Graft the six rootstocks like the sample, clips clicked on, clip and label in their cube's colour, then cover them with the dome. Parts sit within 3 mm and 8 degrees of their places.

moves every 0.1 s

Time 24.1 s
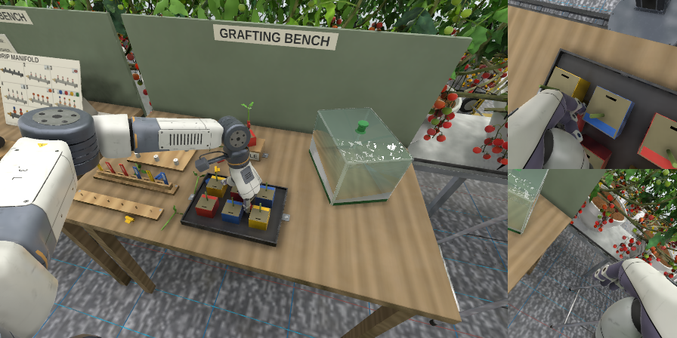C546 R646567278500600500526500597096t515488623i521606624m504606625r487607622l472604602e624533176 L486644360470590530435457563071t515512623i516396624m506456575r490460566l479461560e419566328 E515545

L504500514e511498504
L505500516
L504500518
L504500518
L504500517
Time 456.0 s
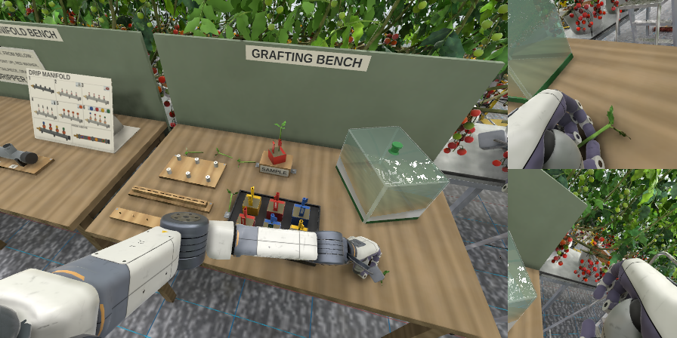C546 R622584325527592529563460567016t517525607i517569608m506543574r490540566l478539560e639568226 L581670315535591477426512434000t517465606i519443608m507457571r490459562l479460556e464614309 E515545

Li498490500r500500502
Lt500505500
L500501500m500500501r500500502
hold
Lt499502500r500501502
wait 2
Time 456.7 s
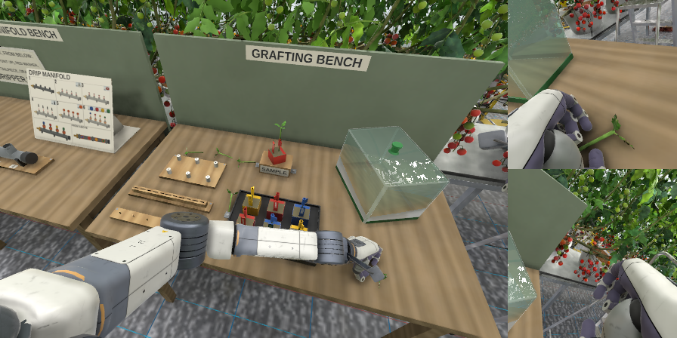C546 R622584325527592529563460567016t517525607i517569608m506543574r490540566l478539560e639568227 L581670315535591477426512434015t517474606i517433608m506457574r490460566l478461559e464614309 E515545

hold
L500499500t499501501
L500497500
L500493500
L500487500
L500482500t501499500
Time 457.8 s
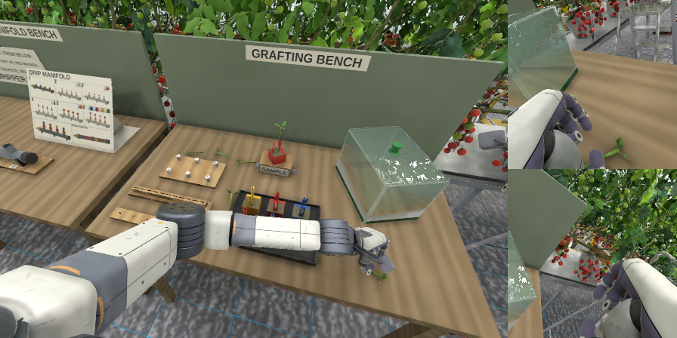C546 R622584325527592529563460567016t517525607i517569608m506543574r490540566l478539560e639568226 L581658315535591477426512434014t517474607i517433608m506457574r490460566l478461559e462610312 E515545

L500498500
hold
hold
L497494500500500501500t500495500i500505500
L493486501499498502500
L481474505497493506500e489487513
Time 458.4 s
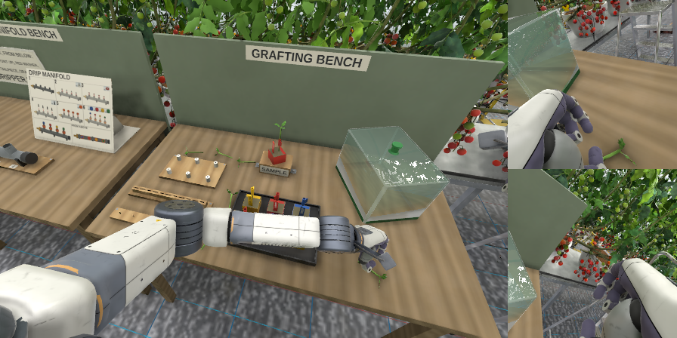C546 R622584325527592529563460567016t517525607i517569608m506543574r490540566l478539560e639568226 L580656315535591477426511434009t517471607i518436608m506457574r490460566l478461559e461609313 E515545

L468465509495488510500t500498500e483481517
L454462512494485513500t500502499i500501499e477478519
L444463514494482515500t500501499i501503499m500500498r500499498l500500499e472478517
L437469515494480515500t500499500i500501500m500499500r500499500l501500500e468480515
L434473515495479514500t500499500i500502500m500499500r500500499e465482512
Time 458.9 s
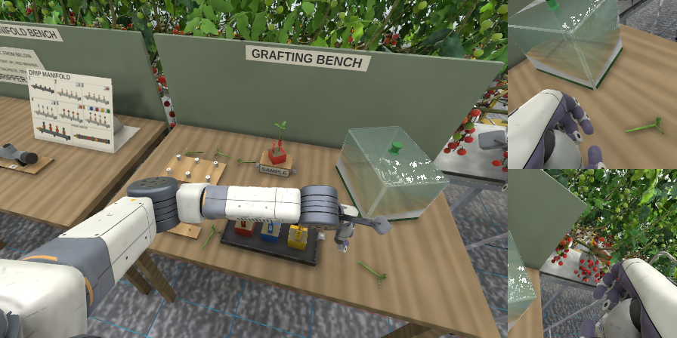C546 R622584325527592529563460567016t517525607i517569608m506543574r490540566l478539560e639568226 L555638322522595476448490415007t517469606i518438608m506456573r490459566l479461559e450600321 E515545

L432481515496479513500t500498499i500502499m500500498r500500498l500500498e462485508
L430484515497479513500t500499500i500499500m500500501r499500500l500500501e461486505
L428490514498478512500i500499500l500500501e459488501
L428494513499478512500r500500502e458490498
L429499512500478511500e458492494
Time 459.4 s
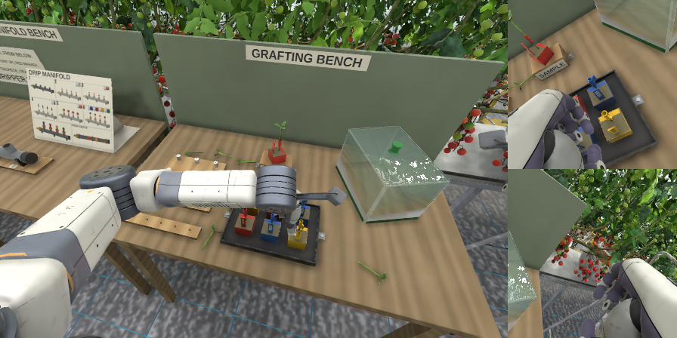C546 R622584325527592529563460567016t517525607i517569608m506543574r490540566l478539560e640568226 L521632328512597479484481403006t517468606i518438608m506456574r490460566l479461560e431594323 E515545

L429503512500477511500e458493491
L428508511501476510500e457496487
L428513510503476510500e458496485
L430518508504476510500e460498482
L432523507505475510500e463500480
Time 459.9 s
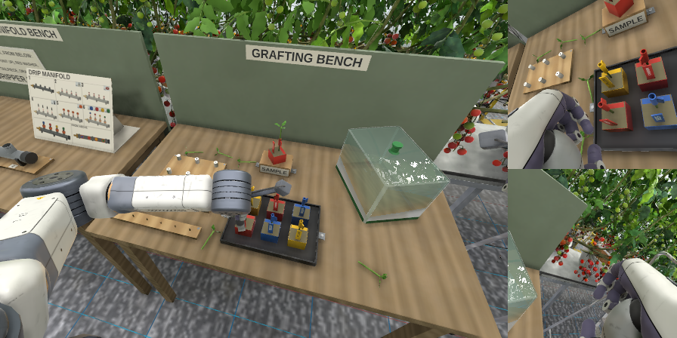C546 R622584325527592529563460567016t517525607i517569608m506543574r490540566l478539560e640568226 L487637334504599486525485404006t517468606i518438608m506456574r490460566l479461560e410592317 E515545

L435531504505474509500e467504477
L442536501506475508500e474507478
L454537500506478507500e483510482
L466536500506483506500e492511487
L480529500504490504500
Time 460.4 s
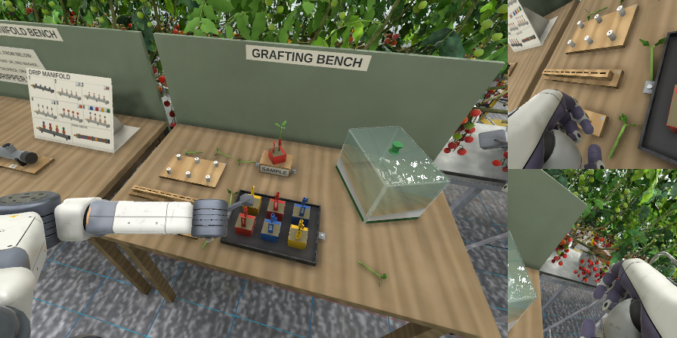C546 R622584325527592529563460567016t517525607i517569608m506543574r490540566l478539560e640568227 L464654335496600495558499419006t517468606i518438608m506456574r490460566l479461560e399595307 E515545

L490522500
L497512500
hold
hold
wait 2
L502503503
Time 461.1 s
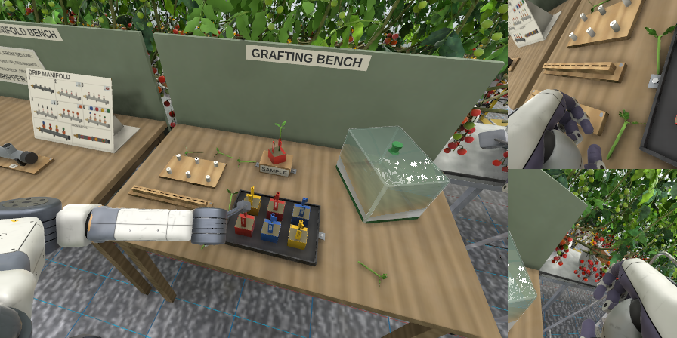C546 R622584325527592529563460567016t517525607i517569608m506543574r490540566l478539560e639568227 L462658335495600496559500420006t517468606i518438608m506456574r490460566l479461560e398597305 E515545

L504507505500499501500
L505512505
L505514504
L504514504
L502514503
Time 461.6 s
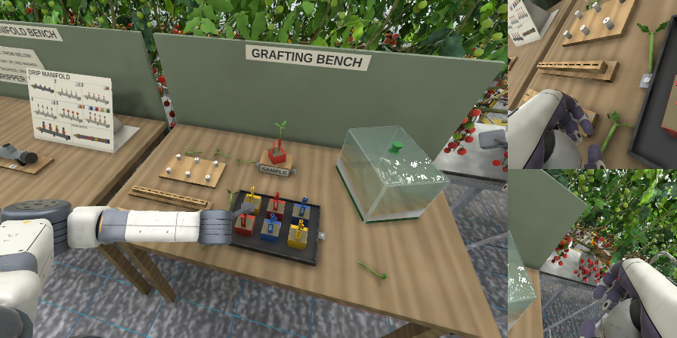C546 R622584325527592529563460567016t517525607i517569608m506543574r490540566l478539560e639568226 L464663337494600496560500420006t517468606i518438608m506456574r490460566l479461560e401600306 E515545

L501513501
L500513500
L500511500
L500510500
L500507500
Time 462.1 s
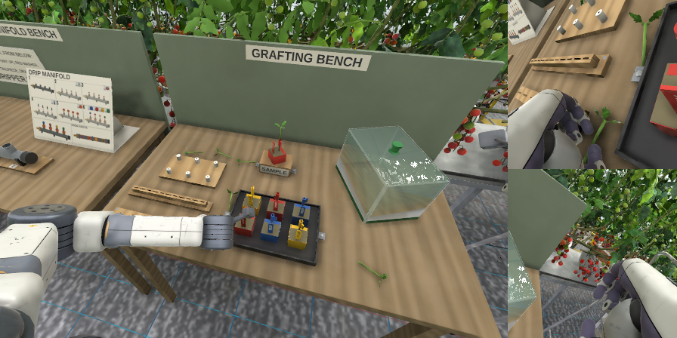C546 R622584325527592529563460567016t517525607i517569608m506543574r490540566l478539560e639568227 L464669337494600496560500420006t517468606i518438608m506456574r490460566l479461560e403602305 E515545

L500505500
L500503500
hold
hold
hold
Lt500495500i500505500
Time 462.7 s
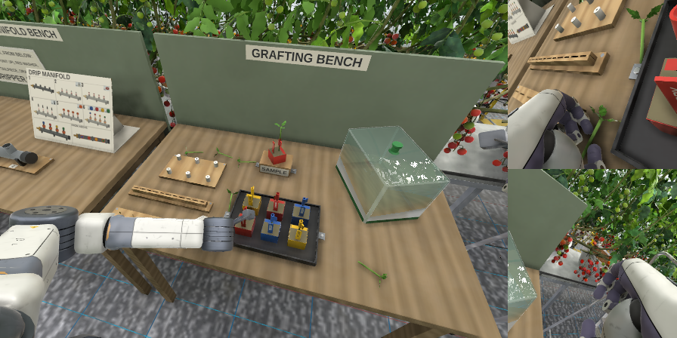C546 R622584325527592529563460567016t517525607i517569608m506543574r490540566l478539560e639568227 L464671337494600496560500420006t517468606i518438608m506456574r490460566l479461560e403603305 E515545

hold
hold
Li500505500
hold
Lt500504500i501505500
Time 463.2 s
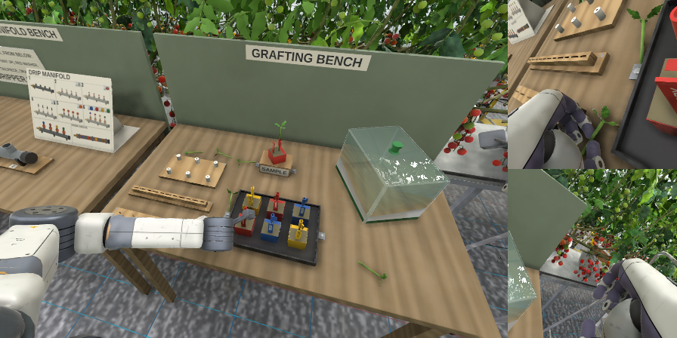C546 R622584325527592529563460567016t517525607i517569608m506543574r490540566l478539560e639568227 L464671337494600496560500420000t517463606i519445608m506456574r490460566l479461560e403603305 E515545

Lt500502500i500501500
Lt500499499i500501499m500500498r500500498l500500498
Lm500500497r500500497
L500499500t500497499i500502499m500500497l500500497
L500498500m500500497r500500497
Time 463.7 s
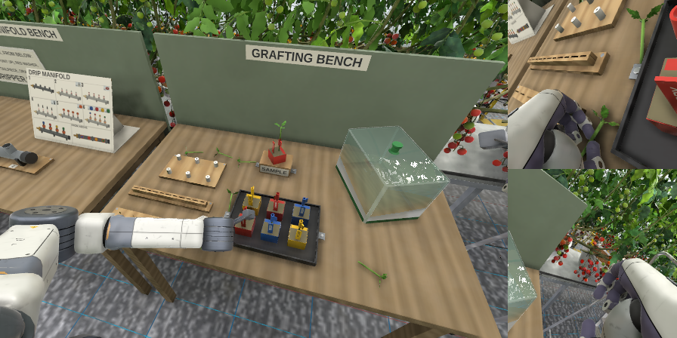C546 R622584325527592529563460567016t517525607i517569608m506543574r490540566l478539560e639568227 L464671337494600496560500420000t517464606i519446607m506456572r490460564l479461557e403603305 E515545

L500496500m500500497l500499498
L500494500r500499498
L500492500
L500489500m500500499e499493504
L500486500l501500499
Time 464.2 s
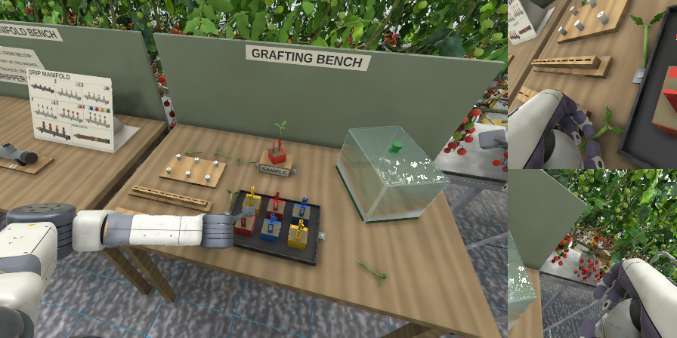C546 R622584325527592529563460567016t517525607i517569608m506543574r490540566l478539560e639568227 L464667337494600496560500420000t517464606i519447607m506456569r490459561l478460556e402601306 E515545

L500485501
L500486500
L500490500
L500495500
Lt501498499
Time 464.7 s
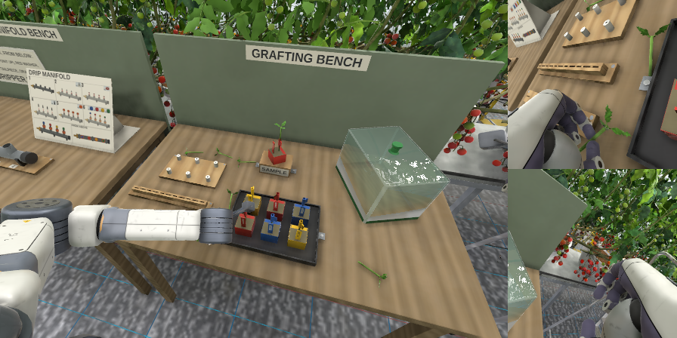C546 R622584325527592529563460567016t517525607i517569608m506543574r490540566l478539560e639568227 L464662337494600496560500420000t517464606i519447607m506456568r490459561l479460555e401599307 E515545

hold
hold
L501495501499500500500
L502489502497502499500
L505484506490506496500
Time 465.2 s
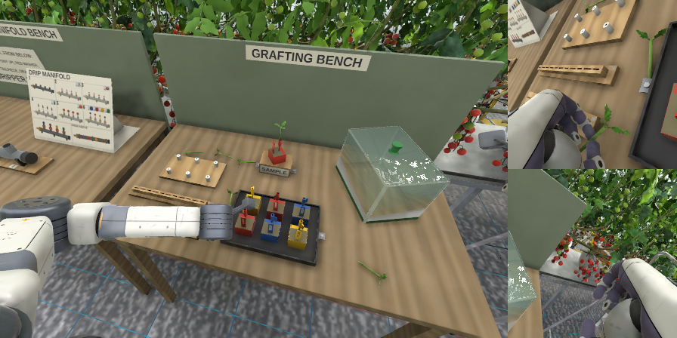C546 R622584325527592529563460567016t517525607i517569608m506543574r490540566l478539560e639568227 L465660337494600494560499420000t518463606i519447607m506456568r490459561l479460555e401598307 E515545

L507483509482511493500
L510482514476515489500
L514481516474518485500
L517480519474519480500
L518480519477519477500
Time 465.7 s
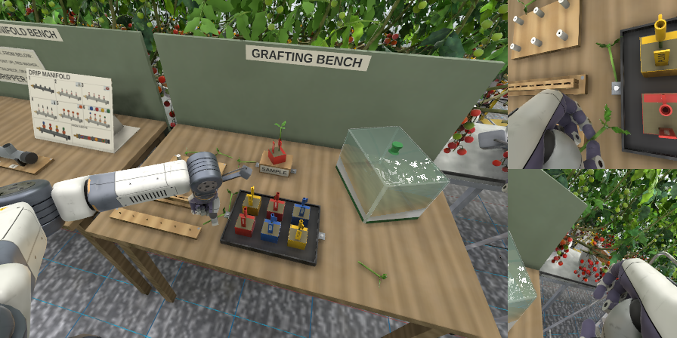C546 R622584325527592529563460567016t517525607i517569608m506543574r490540566l478539560e639568226 L471650343509589455531454416000t518463606i519447607m506456568r490459561l479460555e398591309 E515545

L520480520480518472500
L521480520484517469500
L522481521488515466500
L522481520492513464500e503507498
L523482520497509462500e502511495
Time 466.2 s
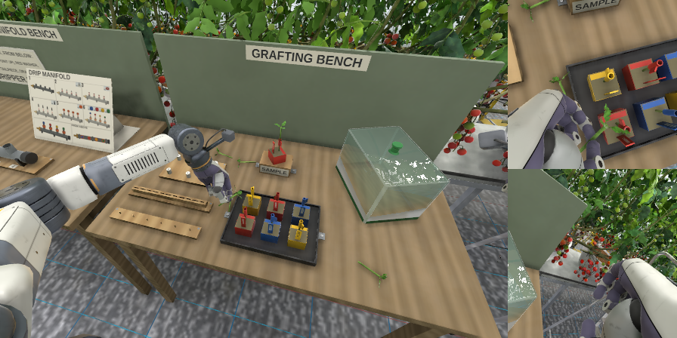C546 R622584325527592529563460567016t517525607i517569608m506543574r490540566l478539560e639568226 L483640352536564432478435427000t518463606i519447607m506456568r490459561l479460555e399591310 E515545

L523482519502505461500
L522484518506500462500
L521485517509495464500
L520488516512490466500
L519490514514486469500
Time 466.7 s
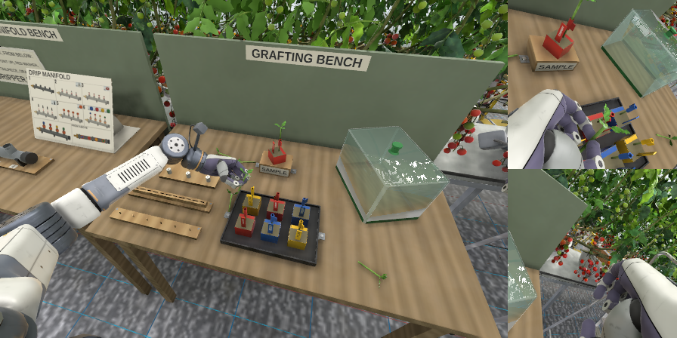C546 R622584325527592529563460567016t517525607i517569608m506543574r490540566l478539560e639568226 L495631361571540442451469418000t518463606i519447607m506456568r490459561l479460555e400601303 E515545

L518494511515482473500
L515498509514480478500
L512504506512481484500
L508507504509483489500
L505510502505490494500
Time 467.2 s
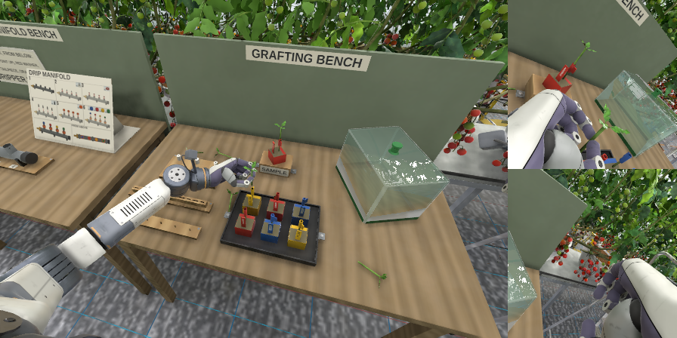C546 R622584325527592529563460567016t517525607i517569608m506543574r490540566l478539560e639568226 L501631366592526471471497404000t518463606i519447607m506456568r490459561l479460555e402616290 E515545

L502511501502495497500
L501508500
hold
hold
hold
L499500501503501501500
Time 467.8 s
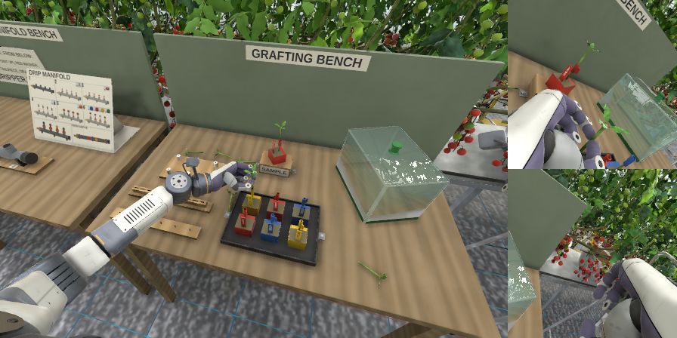C546 R622584325527592529563460567016t517525607i517569608m506543574r490540566l478539560e639568227 L502634366594523476475500403000t518463606i519447607m506456568r490459561l479460555e404619287 E515545

L499500502506502502500
L499501502
L500502501
L500502500
L500503499
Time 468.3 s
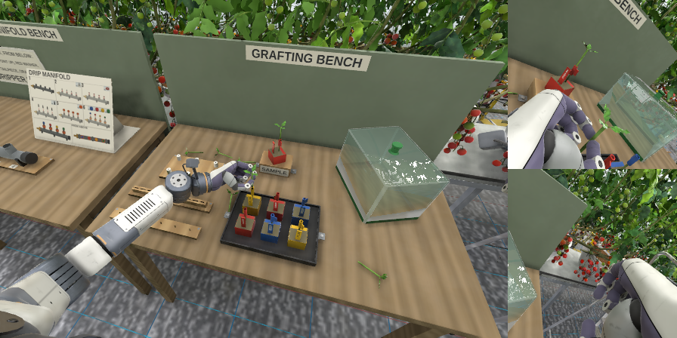C546 R622584325527592529563460567016t517525607i517569608m506543574r490540566l478539560e639568226 L501635367593526475473504404000t518463606i519447607m506456568r490459561l479460555e405620287 E515545

hold
L500503500
L500503500
L500505500
L500506500
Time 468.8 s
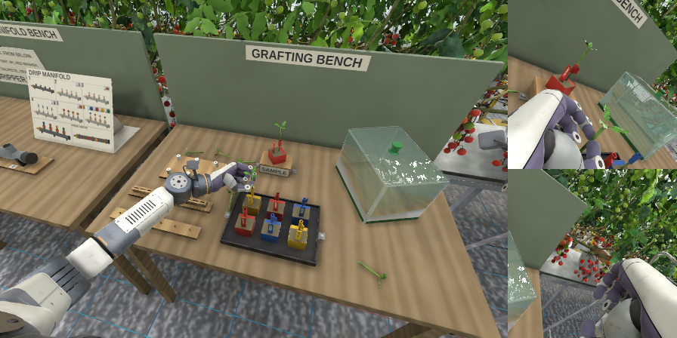C546 R622584325527592529563460567016t517525607i517569608m506543574r490540566l478539560e639568226 L501636367593526475473504404000t518463606i519447607m506456568r490459561l479460555e406621286 E515545

L500506500
L500505500
L500504500
L500503500
hold
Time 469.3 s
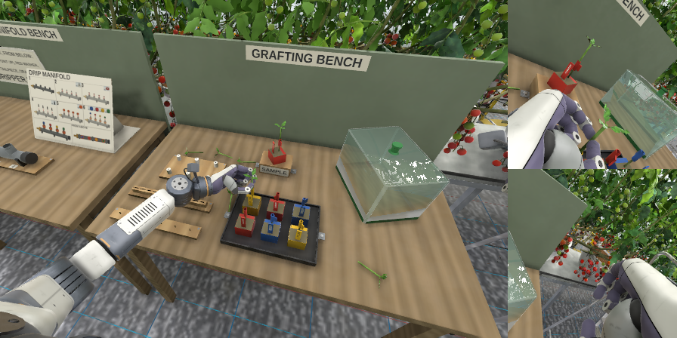C546 R622584325527592529563460567016t517525607i517569608m506543574r490540566l478539560e639568226 L501638367593526475473504404000t518463606i519447607m506456568r490459561l479460555e407622286 E515545

hold
hold
Rt501505500i501495500 Lt500499500
Lt499500500i500501500
Rt500504500i501495500 Lt500502500i500498500
Ri500497500 Lt500504500i499495500
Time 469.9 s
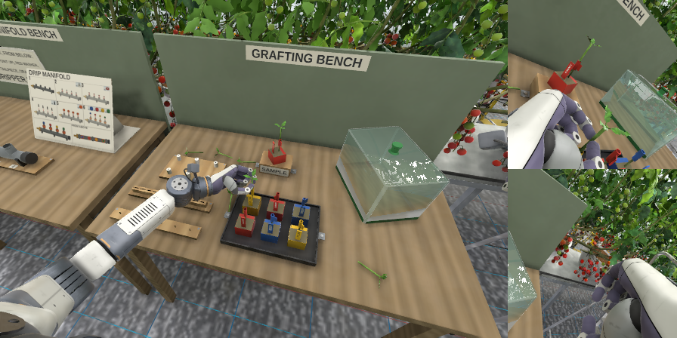C546 R622584325527592529563460567009t518530607i518564608m506543574r490540566l478539560e639568226 L501639367593526475473504404000t517464606i519447607m506456568r490459561l479460555e407622286 E515545

Rt500501500 Lt501506500i499491500m500500502r500500501l500500501
Rt500502500 Lt500503500i499493500m500501503r500500502l500501502
Rt500500499i500497499r500500499l501500499 Lm500501503l500502503
Rt500501500i500499500r500499500l501500500 Lm500500502r500500502
R500498500r500499500 L494498502m500500502r499500502l500500502
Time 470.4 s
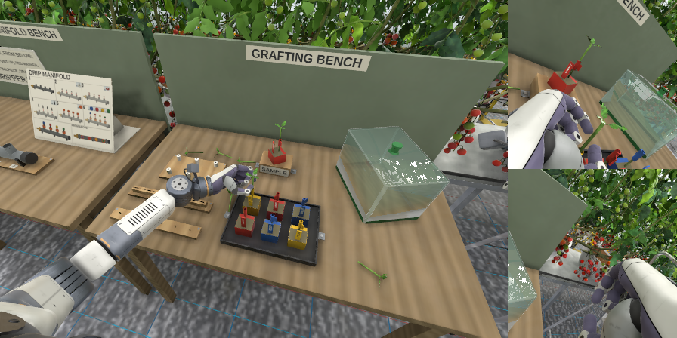C546 R622584325527592529563460567006t518531606i518561608m506543574r490540566l479539559e639568226 L501639367593526475473504404006t517468606i518438607m506457571r491459563l479462558e407622286 E515545

R499495500498499500500t500501500r500500501 L483495505m500500502
R496495500492495498500r500501500 L467490509m500500502r500500502l500500501e483489500
R493499501483489495500 L453486512l500500501
R489505502474483493500 L446480513501498504500m500499501r500501501
R487512502469479493500 L446474511503495510500
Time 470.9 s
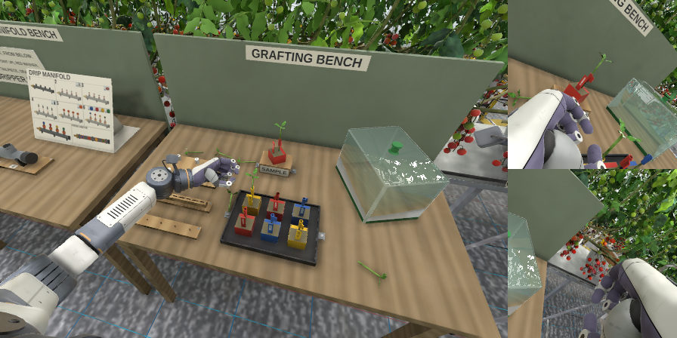C546 R620584325529595514552472581005t518532606i518562608m506543574r490540566l479539560e639567231 L485633371593528476474504404006t517468606i518438607m506457574r490459566l478461559e399617286 E515545

R484517501468475494500 L452469508505491517500
R483522499469472494500 L458465505506488522500
R483524498471471496500 L465463501506487524500
R483525498474471497500 L471462499506487524500e459420502
R483525499476471499500 L475464497506487524500
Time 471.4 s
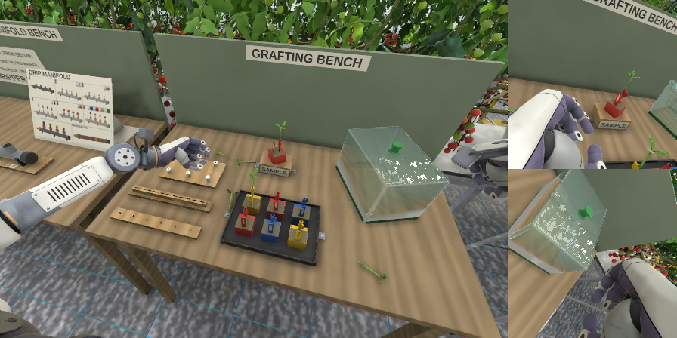C546 R613592324538591484514511598005t518532606i518562608m506543574r490540566l479539560e637568242 L467620374583556494488506401006t517468606i518438607m506456574r490460566l478461559e376587285 E515545

R483527498478469500500 L476463497507486524500
R482528497479468501500 L476462497507485525500
R480531496480465503500 L475459498508484527500
R478532496481462505500e496506509 L476459499508484528500
R478534495483460507500 L478460499508484529500
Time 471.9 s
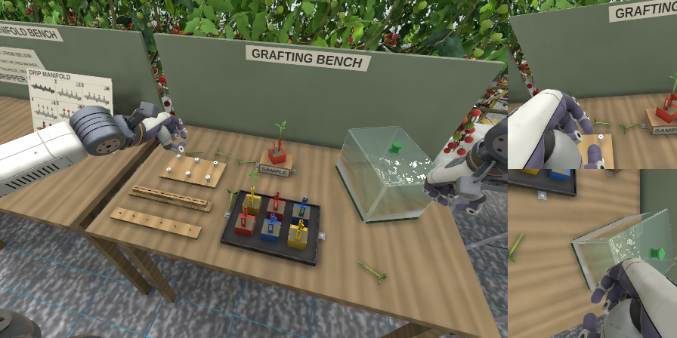C545 R604607322549584477457546578005t518532606i518562608m506543574r490540566l479539560e634571248 L452601373546586521509519402006t517468606i518438607m506456574r490460566l478461559e371571283 E515545

R479534495485460508500 L480463499507484528500
R480536494488460510500 L483468498507485527500
R480535494491459512500 L486473498506486525500
R481535493494459514500 L490480498505489521500
R482535493496459516500 L494486499503491517500
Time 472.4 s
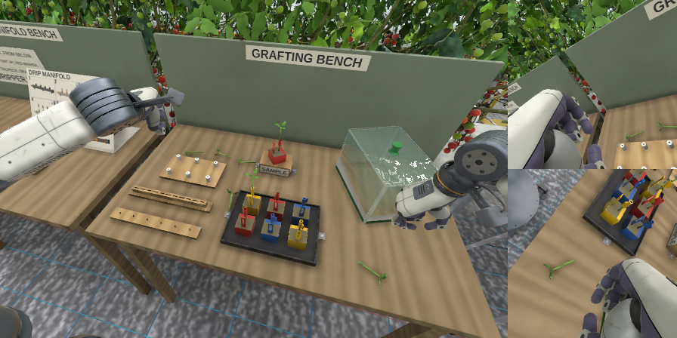C546 R594624319545589493414545523005t518532606i518562608m506543574r490540566l479539560e632577250 L442586373501593538520537409006t517468606i518438607m506456574r490460566l478461559e377575293 E515545

R483535493499461518500 L497494499501495510500
R483535494502461519500 L499498500
R485534494506463521500
R486534494508464522500
R488535494510467522500 L500500500
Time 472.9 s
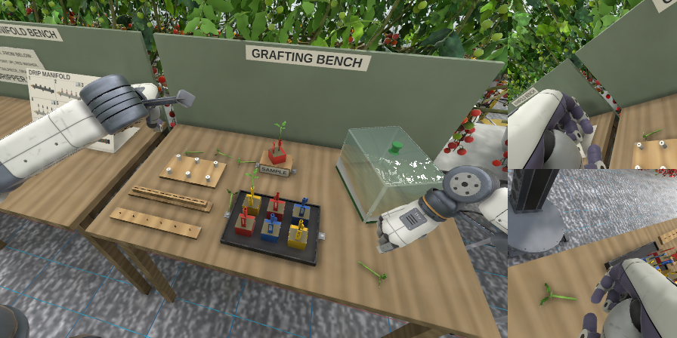C546 R585641317511598517407516466005t518532606i518562608m506543574r490540566l479539560e631586247 L441584373491592539521540411006t517468606i518438607m506456574r490460566l478461559e380576296 E515545

R490534495512470522500
R493532496513475520500
R495527497512480517500e495514496
R496522499508488511500
R497517500
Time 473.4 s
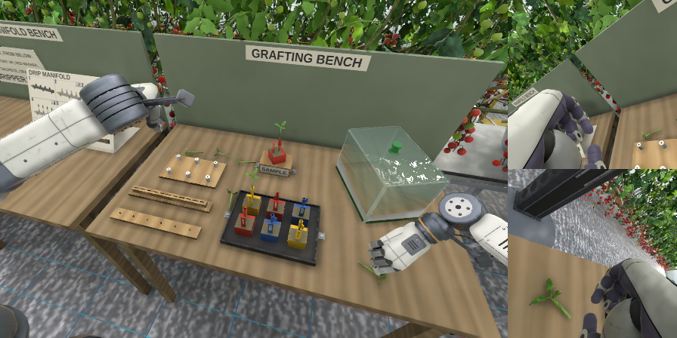C546 R580654316475592531424501436005t518532606i518562608m506543574r490540566l479539560e628594244 L441584373491592538521539410006t517468606i518438607m506456574r490460566l478461559e379576296 E515545

R498511500
R500505500500499500500
hold
hold
hold
R499503500
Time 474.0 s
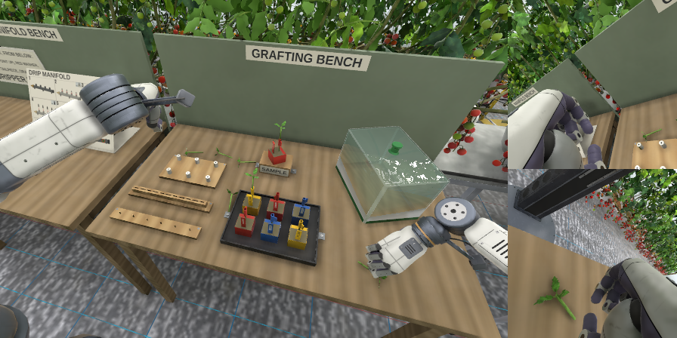C546 R579658316472591531425500433005t518532606i518562608m506543574r490540566l479539560e627595244 L441584373491592538521539410006t517468606i518438607m506456574r490460566l478461559e379576296 E515545

R498507500
R498512500
R498514500
R499515500500500499500
R499514500
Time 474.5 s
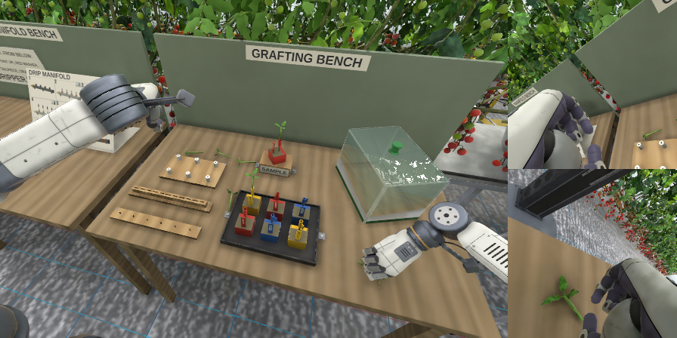C546 R578662316472591531425500433005t518532606i518562608m506543574r490540566l479539560e626598245 L441584373491592538521539410006t517468606i518438607m506456574r490460566l478461559e379576296 E515545

R500513501
R500513500
R500512500
R500510500
R500507500
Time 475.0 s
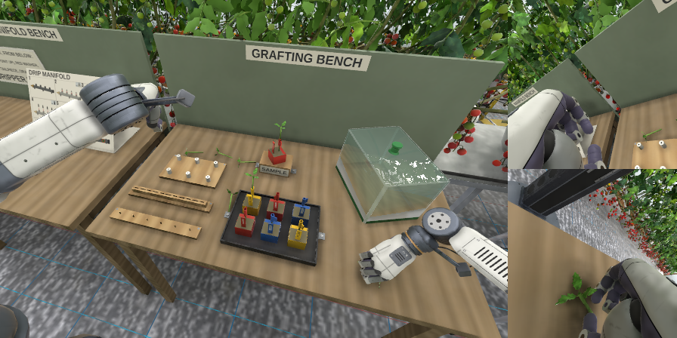C546 R578669316472591531425500433005t518532606i518562608m506543574r490540566l479539560e624600246 L441584373491592538521539410006t517468606i518438607m506456574r490460566l478461559e379576296 E515545

R500505500
R500503500
R500501500
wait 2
Rt500504500i501495500
hold
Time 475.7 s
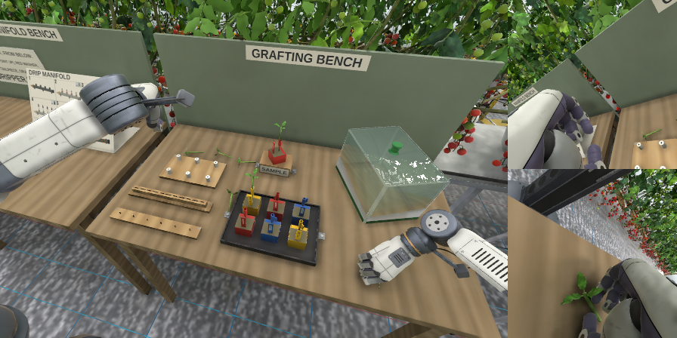C546 R578670316472591531425500433005t518532606i518562608m506543574r490540566l479539560e623601246 L441584373491592538521539410006t517468606i518438607m506456574r490460566l478461559e379576296 E515545

Rt500504500i501495500
Ri500495500
Ri500495500
Rt500497500i500497500
Rt500500499i500498499m500500499r500500499l500500499
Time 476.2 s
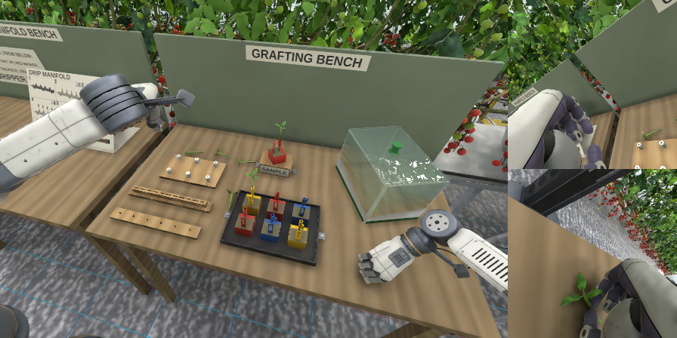C546 R578670316472591531425500433000t518536607i519554608m506543574r490540566l479539560e624601246 L441584373491592538521539410006t517468606i518438607m506456574r490460566l478461559e380576297 E515545

Rm500500497r500500497l500500498
Rt500503499i500498499l500500497
R500499500m500500497r500500497
R500498500i500498499r500500497l500501498
R500496500m500500498r500501498l500501498
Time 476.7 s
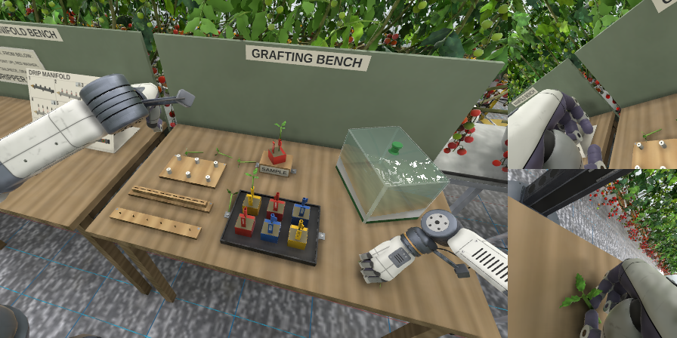C546 R578670316472591531425500433000t517536606i519553608m506543570r490540562l479539556e624601246 L441584373491592538521539410006t517468606i518438607m506456574r490460566l478461559e379576296 E515545

R500494500
R500492500i500498499
R500489500
R500486500
R500485500
